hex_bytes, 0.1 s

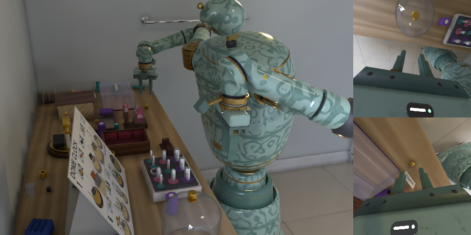R -144 658 1740, 0 100 0, 99 0 -15, 36. L 134 458 804, -1 100 0, -19 0 98, 34. Base. Camera 1493, 1 42 91, 100 -1 0

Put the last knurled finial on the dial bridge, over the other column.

81180F85C800800800ACB800800800800800800B18800800800
